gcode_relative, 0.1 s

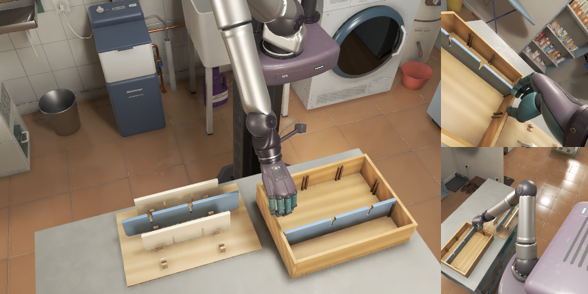R 506 -200 135, 0 -1 -100, 100 6 0, 27, tips 15 26 124, 21 68 125, 4 67 125, -13 68 122, -27 70 109. Base. Camera 1086 -565 1106, -63 22 -74, 35 94 -3

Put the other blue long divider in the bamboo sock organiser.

G91 G1 X-10.6 Y-22.2 Z-0.5 A0.1 B0.0 C-0.6 S27.0
